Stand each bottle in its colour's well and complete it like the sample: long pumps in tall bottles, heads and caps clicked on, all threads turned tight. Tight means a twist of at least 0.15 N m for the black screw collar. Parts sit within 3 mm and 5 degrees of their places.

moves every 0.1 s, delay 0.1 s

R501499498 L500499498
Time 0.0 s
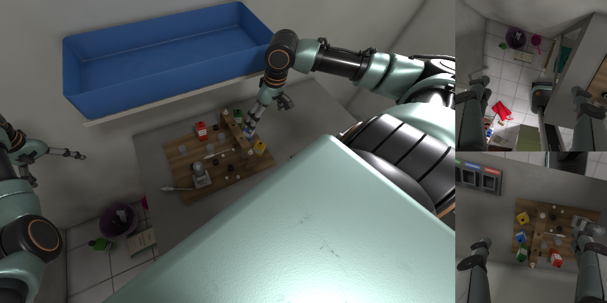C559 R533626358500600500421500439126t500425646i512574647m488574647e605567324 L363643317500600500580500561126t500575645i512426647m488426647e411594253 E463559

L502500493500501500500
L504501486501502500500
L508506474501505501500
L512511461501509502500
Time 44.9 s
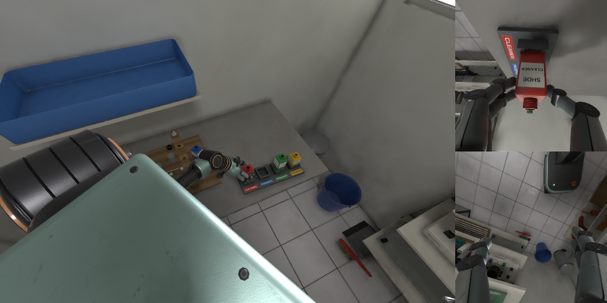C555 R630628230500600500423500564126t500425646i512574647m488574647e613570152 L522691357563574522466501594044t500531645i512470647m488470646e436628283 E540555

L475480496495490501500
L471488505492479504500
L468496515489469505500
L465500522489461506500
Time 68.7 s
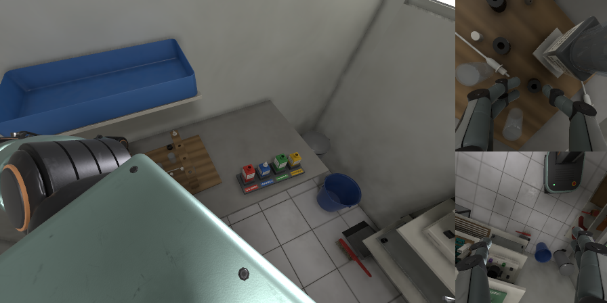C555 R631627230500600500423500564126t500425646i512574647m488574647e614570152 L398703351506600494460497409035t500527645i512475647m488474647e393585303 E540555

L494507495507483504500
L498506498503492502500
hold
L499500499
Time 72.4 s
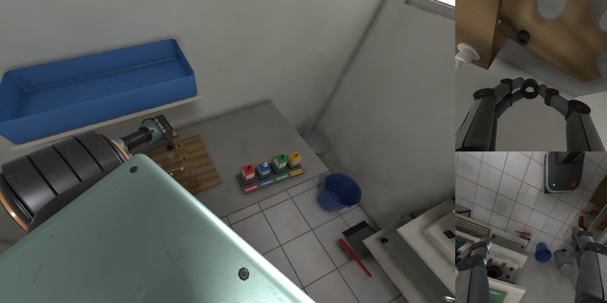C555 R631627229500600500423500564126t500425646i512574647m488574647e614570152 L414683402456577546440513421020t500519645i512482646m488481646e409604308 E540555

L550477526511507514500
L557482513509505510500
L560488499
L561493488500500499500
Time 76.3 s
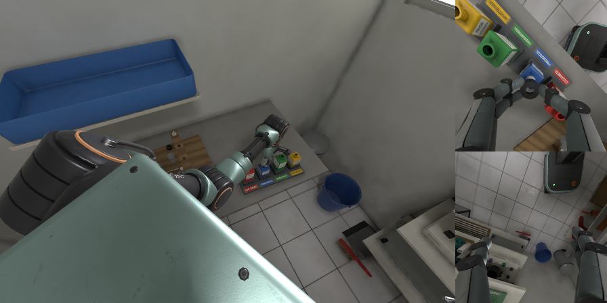C555 R630628230500600500423500564126t500425646i512574647m488574647e613569152 L543684364502600503453504412020t500519645i512482646m488481646e489619303 E540555

L499505500
L499505500
L499505500
L499505500
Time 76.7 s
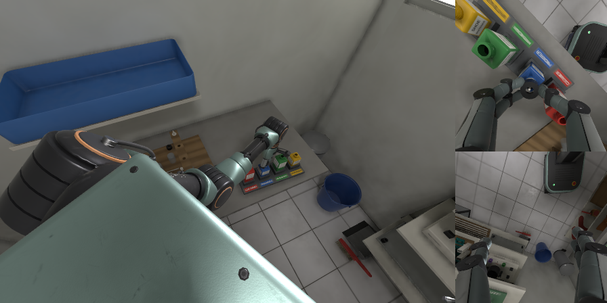C555 R630628230500600500423500564126t500425646i512574647m488574647e613569152 L543686364502600503453504412020t500519645i512482646m488481646e489619303 E540555

L498505499
L498505499
L498505500
L498499500
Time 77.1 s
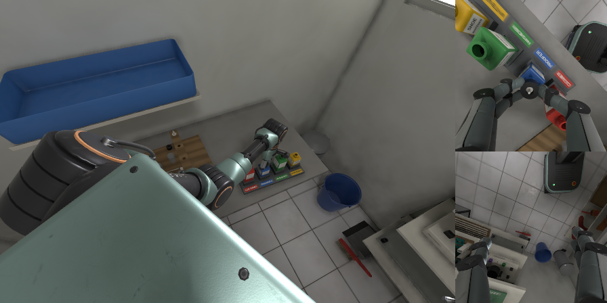C555 R630628230500600500423500564126t500425646i512574647m488574647e613569152 L543688364502600503453504412020t500519645i512482646m488481646e489619303 E540555

hold
L499497500
hold
hold
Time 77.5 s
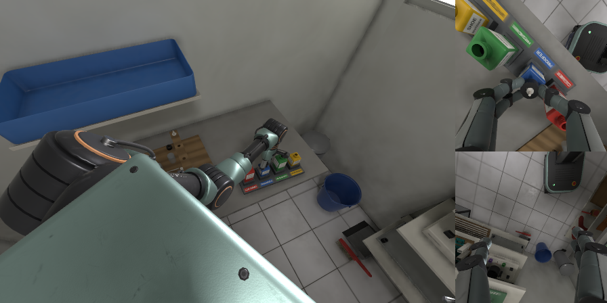C555 R630628230500600500423500564126t500425646i512574647m488574647e613569152 L543689364502600503453504412020t500519645i512482646m488481646e489619303 E540555

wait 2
L499500500
L499501500
L498503500
L498505500501500499500
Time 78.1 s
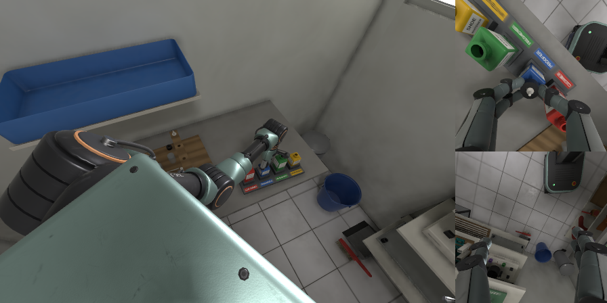C555 R630628230500600500423500564126t500425646i512574647m488574647e613569152 L543689364502600503453504412020t500519645i512482646m488481646e489618304 E540555

L498504500
L498499500500500500500
hold
hold
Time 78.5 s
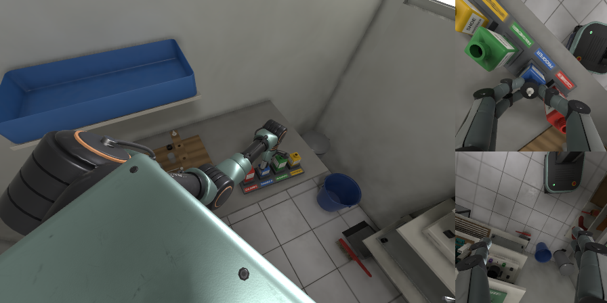C555 R630628230500600500423500564126t500425646i512574647m488574647e613569152 L543689365503600504453505412020t500519645i512482646m488481646e489619304 E540555

hold
hold
hold
L498500500500522500500
L497500500500545500500t500484493i500514494
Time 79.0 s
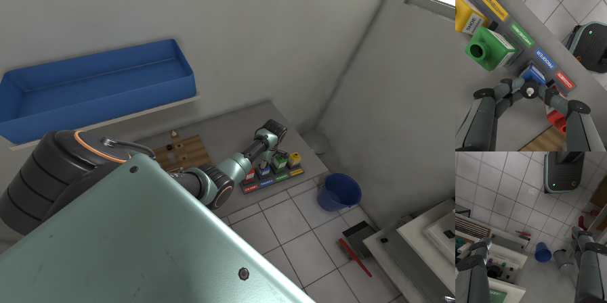C555 R630628230500600500423500564126t500425646i512574647m488574647e613569152 L543689365503600504453504412020t500519645i512482646m488481646e489619304 E540555

L497500501501554500500
L497500501501555500500
L497499501500556500500
L497499501500557501500
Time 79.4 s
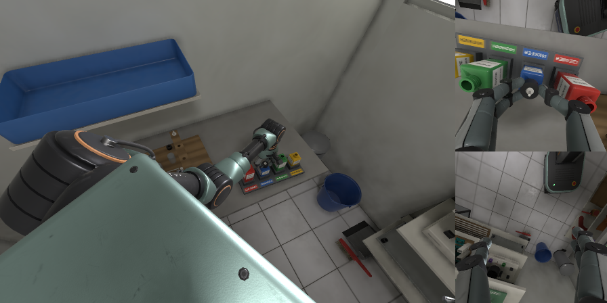C555 R630628230500600500423500564126t500425646i512574647m488574647e613569152 L543690365504600502408505461020t500519645i512482646m488481646e488619304 E540555

L498500501500555500500
L499500501500555500500
L499500501500557500500
L498500501500555500500
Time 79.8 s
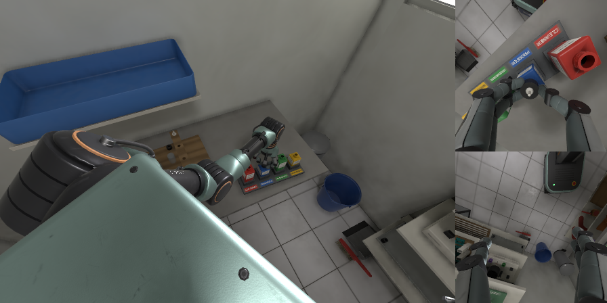C555 R630628230500600500423500564126t500425646i512574647m488574647e613569152 L543690365504600498405504531020t500518645i512482646m488481646e489617307 E540555

L498500501500555500500
L499500501500556500500
L499500500500556500500
L499500500500556500500
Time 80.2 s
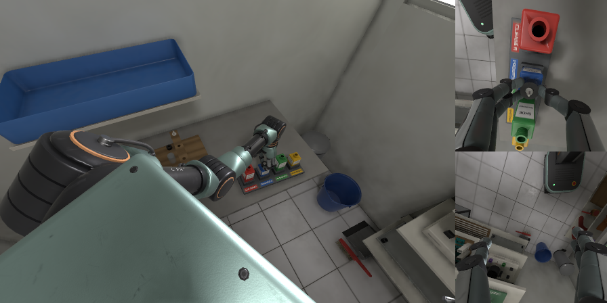C555 R630628230500600500423500564126t500425646i512574647m488574647e613569152 L543690366501600496465504594020t500518645i512482646m488481646e491615309 E540555

L499500500500555500500
L500500500501552500500
L499500500501533500500
L498500500500514500500
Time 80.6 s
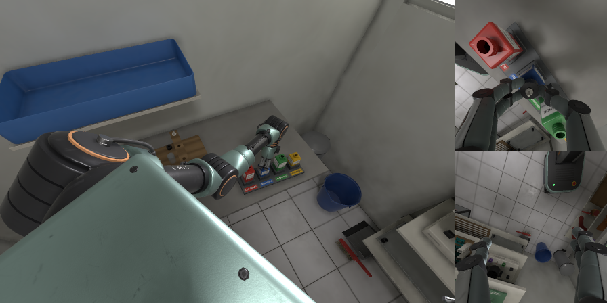C555 R630628230500600500423500564126t500425646i512574647m488574647e613569152 L543690366498600497540504591020t500518645i512482646m488481646e492614309 E540555

hold
hold
L498500500500501500500t500488496i500511497m500510497
Lt500496499i500504499m500503499
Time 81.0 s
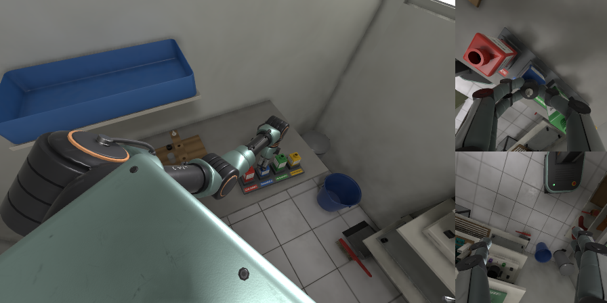C555 R630628230500600500423500564126t500425646i512574647m488574647e613569152 L543690366498600497551504586020t500518645i512482646m488481646e492614309 E540555

Lt500501500i500499500m500499500
L498500500500495500500t500502500i500498500m500498500
L498500499500476500500t500503500i500497500m500497500
L498500499500455500500t500503500i500496500m500496500
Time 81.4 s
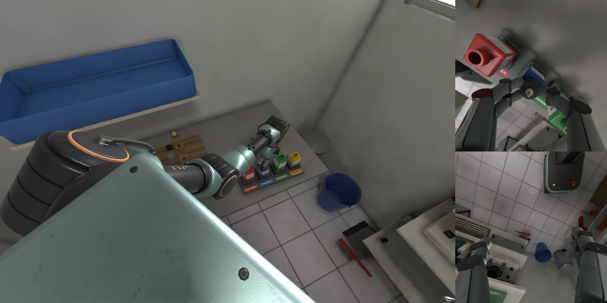C555 R630628230500600500423500564126t500425646i512574647m488574647e613569152 L543690366497600497550504586024t500521645i512480646m488480647e492614309 E540555

L498499499500445500500t500503500i500498500
L498498499501443500500i500499500
L498498499501441500500t500502500i500499500
L498499499501441500500i500498500m500499500
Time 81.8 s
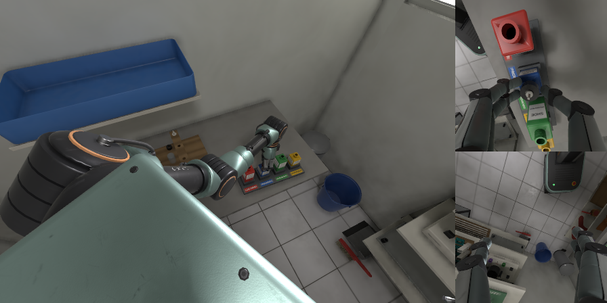C555 R630628230500600500423500564126t500425646i512574647m488574647e613569152 L543690365499600496492504600030t500524645i512477646m488476647e491615308 E540555

L498499499501441500500
L498499499500441500500t500501500
L499499499500442500500
L499499499500442500500
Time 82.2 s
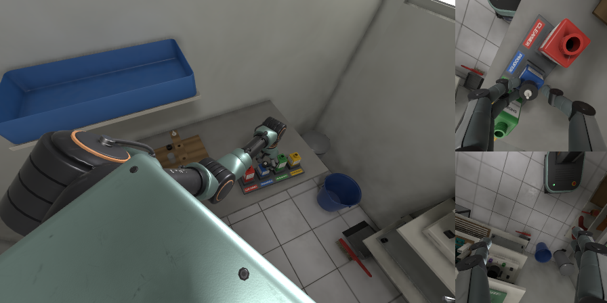C555 R630628230500600500423500564126t500425646i512574647m488574647e613569152 L542690365501600498420502560033t500525645i512475646m488475647e490617307 E540555

L499499498501442500500
L499499499501442500500
L500499499500443500500
L500499499500442500500
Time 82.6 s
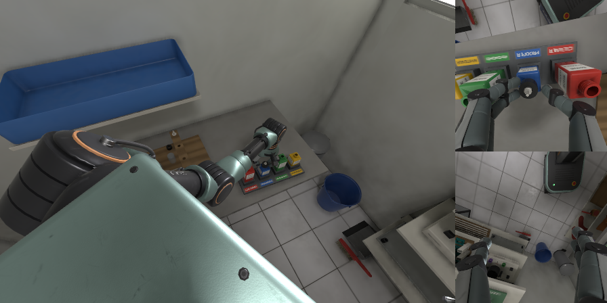C555 R630628230500600500423500564126t500425646i512574647m488574647e613569152 L543690365502600501404502471034t500526645i512475646m488475647e489618305 E540555

L500499500500441500500
L499499500500443500500
L499499500500442500500
L500499499500441500500
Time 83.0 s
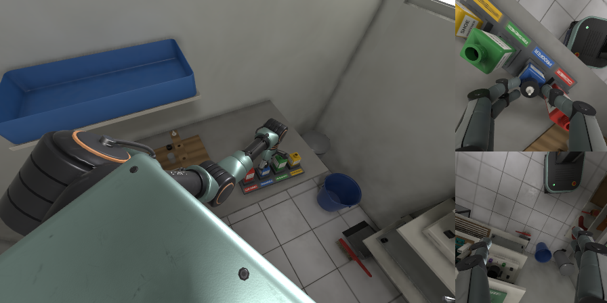C555 R630628230500600500423500564126t500425646i512574647m488574647e613569152 L543690365501600501456502410034t500526645i512475646m488475647e490617305 E540555

L500499499500441500500
L500499500500441500500
L499499500500443499500
L499499501500442499500
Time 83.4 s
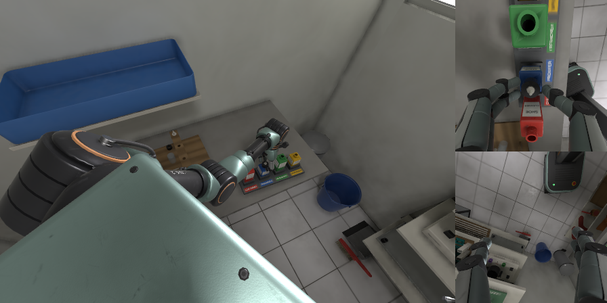C555 R630628230500600500423500564126t500425646i512574647m488574647e613569152 L543690365499600501538501408034t500526645i512475646m488475647e491617306 E540555

L498499501500442500500
L499499501500442500500
L499499500500442499500
L499499500500442499500
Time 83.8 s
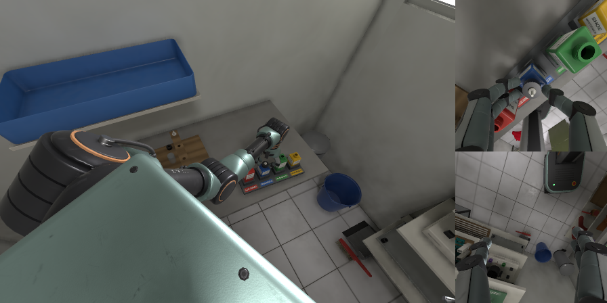C555 R630628230500600500423500564126t500425646i512574647m488574647e613569152 L544690365499600500594501466034t500526645i512475646m488475647e492616307 E540555

L498499500500442500500
L498499501500446500500
L498499500500464500500
L498499500
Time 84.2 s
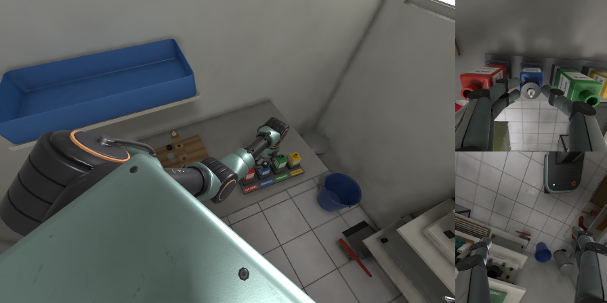C555 R630628230500600500423500564126t500425646i512574647m488574647e613569152 L544690365499600500589501545034t500526645i512475646m488475647e492616307 E540555

hold
hold
Lt500492500i500508500m500509500
Lt500488500i500511500m500512500
Lt500495500i500504500m500504500
